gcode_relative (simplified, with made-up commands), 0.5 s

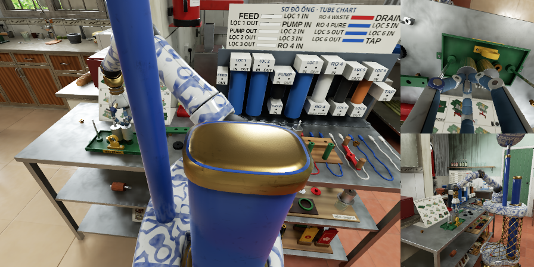R 402 459 132, 0 0 -100, 35 94 0, 6, tips 0 -12 146, 10 5 147, -8 5 146. Base. Camera -346 33 649, 80 8 -59, 10 -99 0

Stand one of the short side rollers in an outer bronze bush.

G91 G1 X1.1 Y1.5 Z-9.6 A-1.0 B0.7 C0.0 S15.0
M100 (middle) -1.6 -0.2 0.8
